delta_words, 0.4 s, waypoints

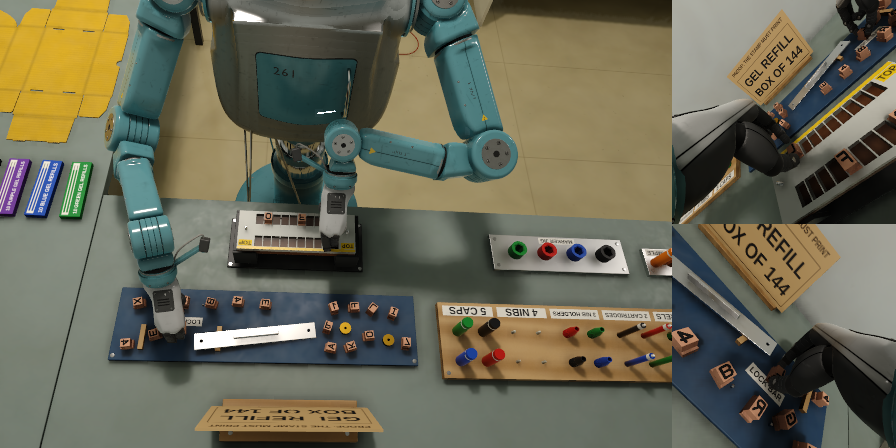R -214 992 268, 0 100 0, 15 0 -99, 6, tips 15 31 125, 15 61 126, 6 44 74. L 73 925 444, 2 100 -2, -1 2 100, 11, tips 15 -29 124, 15 -66 125, 6 -45 63. Base. Camera 1017, 9 89 46, 100 -10 0

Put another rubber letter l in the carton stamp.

R up 14 close 6t501508498i501492497m500500497 L left 16 up 22 near 23 cw 16 tipright 2 open 3t500503501i500499500m500501509
